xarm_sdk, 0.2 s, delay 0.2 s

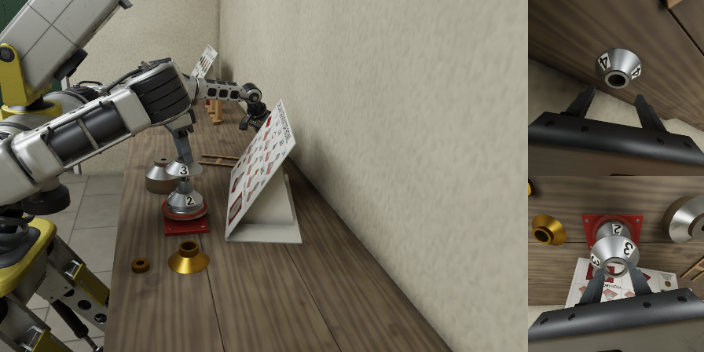R 310 165 181, 21 9 -97, -42 91 -1, 42. L 564 625 64, 37 25 -90, -55 83 0, 71. Base. Camera 423 -793 561, 8 91 -41, 100 -6 6
right.set_servo_cartesian([309.6, 165.0, 181.2, -179.5, 12.9, -155.2])
right.set_gripper_position(327)
left.set_servo_cartesian([563.9, 625.4, 64.1, 179.8, 26.5, -146.4])
left.set_gripper_position(546)
base.move(0.0, 0.0, 0.0)

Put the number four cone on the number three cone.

right.set_servo_cartesian([309.9, 165.4, 164.2, -179.6, 13.0, -155.1])
right.set_gripper_position(253)
left.set_servo_cartesian([564.0, 625.2, 64.2, 179.8, 26.5, -146.5])
base.move(-0.1, 0.0, 0.0)
